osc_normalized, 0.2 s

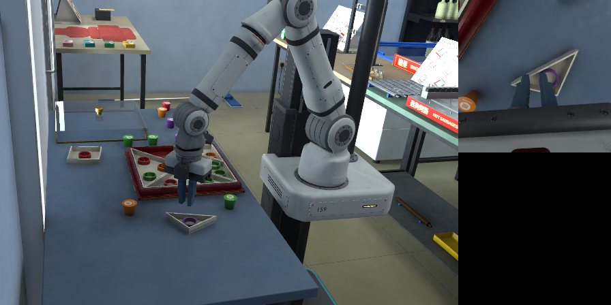R 179 -442 841, -1 1 -100, 63 78 0, 14. Base. Camera 1274 -683 1478, -87 27 -40, 26 96 9

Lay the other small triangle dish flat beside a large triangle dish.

[0.090, -0.026, -0.012, -0.008, 0.009, 0.035, 0.74, 0.000, 0.000, 0.000]
